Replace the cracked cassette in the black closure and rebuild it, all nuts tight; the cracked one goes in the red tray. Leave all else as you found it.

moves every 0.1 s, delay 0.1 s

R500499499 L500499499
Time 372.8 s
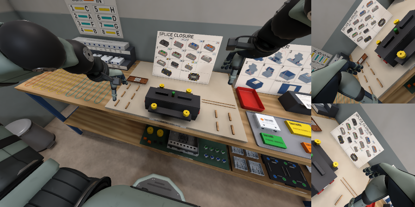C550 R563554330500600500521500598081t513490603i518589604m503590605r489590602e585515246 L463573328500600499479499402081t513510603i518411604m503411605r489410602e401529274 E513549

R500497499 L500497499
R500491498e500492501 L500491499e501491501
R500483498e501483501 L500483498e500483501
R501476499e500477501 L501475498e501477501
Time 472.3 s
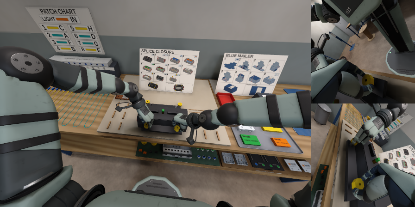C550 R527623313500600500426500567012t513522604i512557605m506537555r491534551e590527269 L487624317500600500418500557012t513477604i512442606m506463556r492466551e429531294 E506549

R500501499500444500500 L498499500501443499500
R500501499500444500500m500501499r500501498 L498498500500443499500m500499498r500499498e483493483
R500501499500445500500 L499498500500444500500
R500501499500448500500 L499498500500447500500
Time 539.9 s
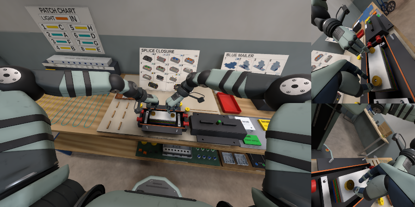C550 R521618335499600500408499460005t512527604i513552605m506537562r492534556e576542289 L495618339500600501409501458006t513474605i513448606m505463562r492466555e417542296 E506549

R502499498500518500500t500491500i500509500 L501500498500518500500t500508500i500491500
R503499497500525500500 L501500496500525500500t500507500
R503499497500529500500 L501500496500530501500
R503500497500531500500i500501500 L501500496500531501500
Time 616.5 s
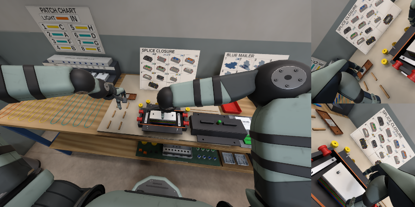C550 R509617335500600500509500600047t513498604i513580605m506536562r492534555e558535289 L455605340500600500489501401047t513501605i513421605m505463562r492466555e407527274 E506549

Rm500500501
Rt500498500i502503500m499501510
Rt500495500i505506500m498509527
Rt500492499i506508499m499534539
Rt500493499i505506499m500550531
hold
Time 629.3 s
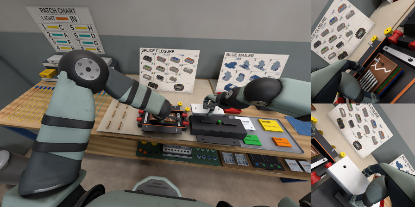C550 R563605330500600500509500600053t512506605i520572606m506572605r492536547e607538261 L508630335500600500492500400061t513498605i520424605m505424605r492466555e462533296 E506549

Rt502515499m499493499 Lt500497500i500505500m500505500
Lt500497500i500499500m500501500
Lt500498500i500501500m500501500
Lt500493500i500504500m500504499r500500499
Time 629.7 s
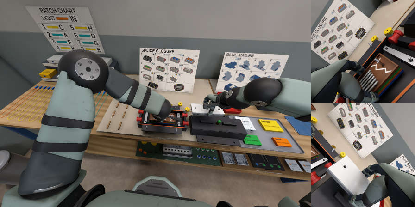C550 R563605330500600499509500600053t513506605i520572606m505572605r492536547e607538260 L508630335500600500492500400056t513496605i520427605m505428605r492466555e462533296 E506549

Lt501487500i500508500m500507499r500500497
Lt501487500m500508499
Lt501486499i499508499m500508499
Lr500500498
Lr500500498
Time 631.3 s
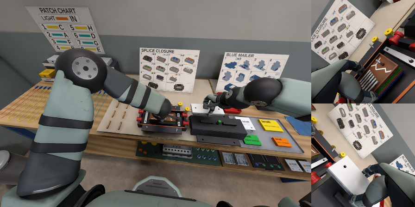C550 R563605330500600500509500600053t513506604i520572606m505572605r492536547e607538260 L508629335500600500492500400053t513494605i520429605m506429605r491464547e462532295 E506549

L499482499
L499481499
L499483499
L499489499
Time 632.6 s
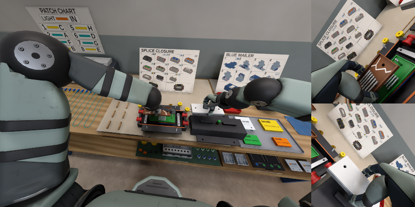C550 R563605330500600500509500600053t513506604i520572606m505572605r492536547e607538261 L498616336500600500492500400053t512495605i520429605m506429605r491464547e451524290 E506549

L444499505
L445499505t502486500e446506493
L445499505500501501500e445510491
R499499499 L445499505
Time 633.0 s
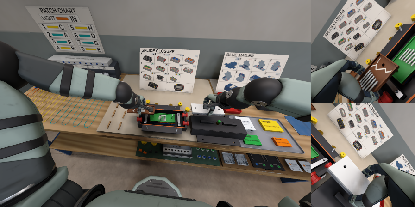C550 R564605330500600500509500600053t513506604i520572606m505572605r492536547e607538261 L476616338500600500491500400053t513495605i520429605m506429605r491464547e430524288 E506549

L444499506
L445500505
L448504504
Rt500515499i499492499m500493499 L453510504
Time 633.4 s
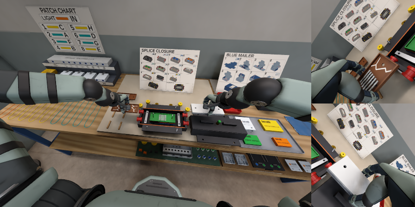C550 R564605330500600500509500600053t513506604i520572606m505572605r492536547e608538261 L451617341500600500490500400053t514495605i520429605m506429605r491464547e404532278 E506549

L465525503
L476538502
L485541501e489527511
L491535500t500485499i499507500
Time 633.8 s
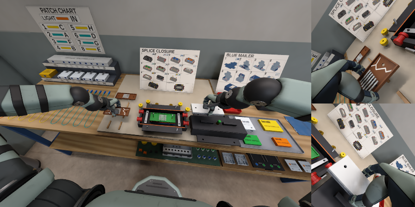C550 R564605330500600500509500600053t512506604i520572605m505572605r492536547e608538261 L440629342500600500490500400053t514495605i520429605m506429605r491464547e397539277 E506549

L496523499
L499513499
hold
hold
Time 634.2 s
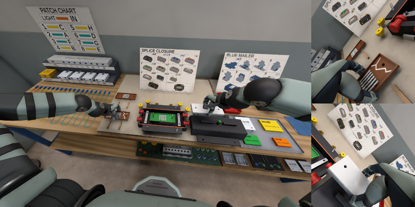C550 R564605330500600500509500600053t512506604i520572605m505572605r492536547e608538261 L438638342500600500490500400053t513495605i520429605m506429605r491464547e395546280 E506549

L500499499
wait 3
L501499499
L502499499500501500500
hold
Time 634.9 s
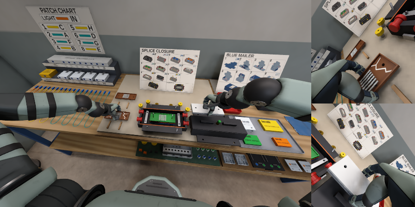C550 R564605330500600500509500600053t512506604i520572605m505572605r492536547e608538261 L438638342500600500490500401053t513495605i520429605m506429605r491464547e395546280 E506549

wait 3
Lt499486499
L500500499
L500501499
hold
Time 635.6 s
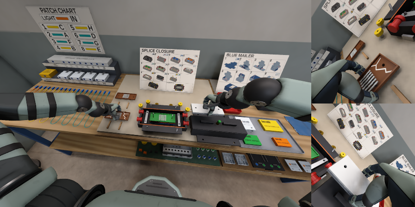C550 R564605330500600500509500600053t512506604i520572605m505572605r492536547e608538261 L439638342500600500489500401053t512495605i520429605m506429605r491464547e395546280 E506549

L500501498
hold
L500501499
hold
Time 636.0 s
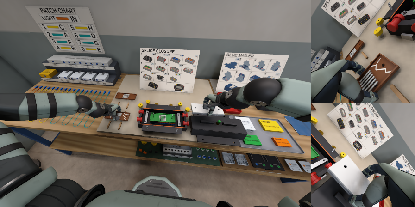C550 R564605330500600500509500600053t512506604i520572605m505572605r492536547e608538261 L439639342500600500490500401053t512495605i520429605m506429605r491464547e395547280 E506549

L500500499
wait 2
L500499499t501493500i500503500m500503500
Lt500501500i500501500m500501500
Li500499500m500499500
hold
Lt500500501i500498500m500499500
Lt500501500m500498500
Lt500504500i500495500m500495500
Lt500505500i500493500m500493500r500501504
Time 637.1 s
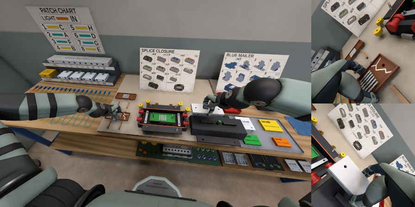C550 R564605330500600500509500600053t512506604i520572605m505572605r492536547e608538261 L439639342500600500489500401059t512498605i520427606m506427605r491464547e395547280 E506549

Lt501504500
Lt501501500r501501505
L500500499r501501504
Lr500501504
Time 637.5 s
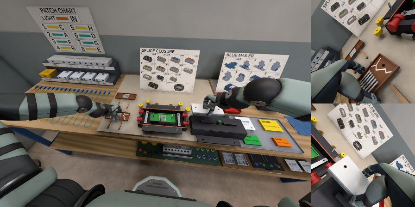C550 R564605330500600500509500600053t512506604i520572605m505572605r492536547e608538261 L439639342500600500489500401069t512502605i520421606m506421605r491465551e395547280 E506549

hold
hold
L500498499
L500496499
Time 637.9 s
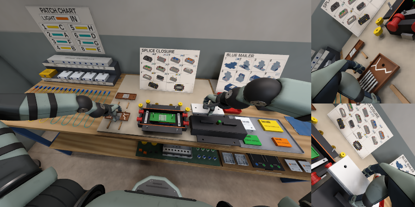C550 R564605330500600500509500600053t512506604i520572605m505572605r492536547e608538261 L439639342500600500490500401069t513502605i520420606m506420605r491466555e395547281 E506549

L500489501
L501480505
L502474514
L503475526
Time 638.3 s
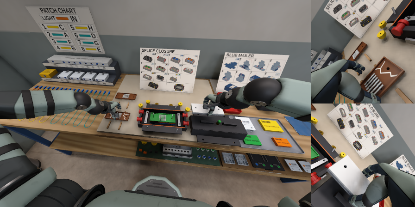C550 R564605330500600500509500600053t512506604i520572605m505572605r492536547e608538261 L439632345500600500490500401069t513502605i520420606m506420605r491466555e396543279 E506549

L504482538
L504491546
L505497550
L505499551501501500500
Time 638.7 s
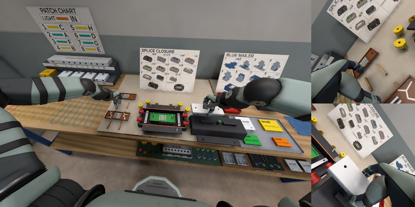C550 R564605330500600500509500600053t512506604i520572605m505572605r492536547e607538261 L440627363500600499490499401069t513502605i520420606m506420605r491466555e406542288 E506549

L505500550
L504502548
L504504540
L502505528
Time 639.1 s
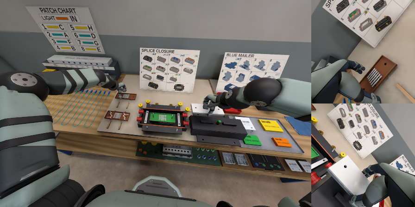C550 R564605330500600500509500600053t512506604i520572605m505572605r492536547e607538260 L442628383500600500489499401069t513502605i520420606m506420605r491466555e418548299 E506549

L501504516
hold
L500499500
hold
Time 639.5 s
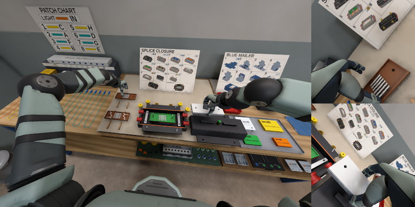C550 R564605330500600500509500600053t512506604i520572605m505572605r492536547e608538260 L442630388500600500489500401069t513502605i520420606m506420605r491466555e421550302 E506549

Rt502516499
hold
L500502497
L501505495
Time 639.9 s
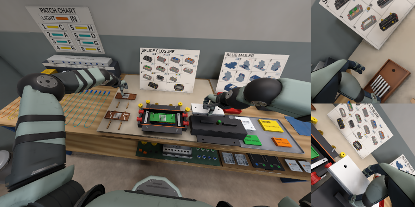C550 R564605330500600500509500600053t513506604i520572605m505572605r492536547e607538260 L442630388500600500489500401069t513502605i520420606m506420605r491466555e421550302 E506549

L502509493500499500500
L503512493
L502514495500499500500e498511503
L500515497e499512504
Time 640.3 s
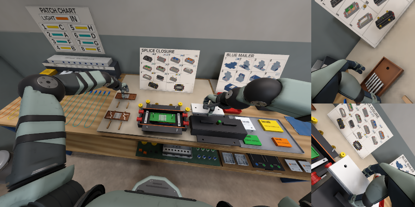C550 R564605330500600500509500600053t513506604i520572605m505572605r492536547e608538260 L443634386500600500490500401069t513502605i520420606m506420605r491466555e420551302 E506549

L499513498
L500508499
Rt500515499 L500504499
hold
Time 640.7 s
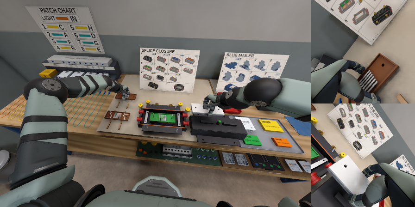C550 R564605330500600500509500600053t513506604i520572605m505572605r492536547e608538260 L443639386500600500490500400069t513502605i520420606m506420605r491466555e420555303 E506549

hold
Lm500501500
Lt500497500i500504500m500505500
L500499498
Lt500497500i500504500m500505500
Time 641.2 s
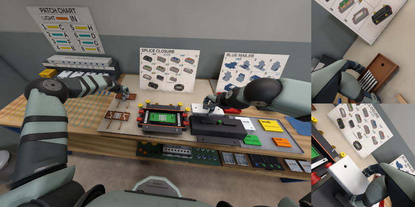C550 R564605330500600500509500600053t513506604i520572605m505572605r492536547e608538260 L443639386500600500490500400067t513501605i520421606m506422605r491466555e420555303 E506549

Lt500497500i500504500m500505500
Lt500497500i500504500m500505500
Lt500497500i500504500m500505500
Lt500502500i500504500m499500500
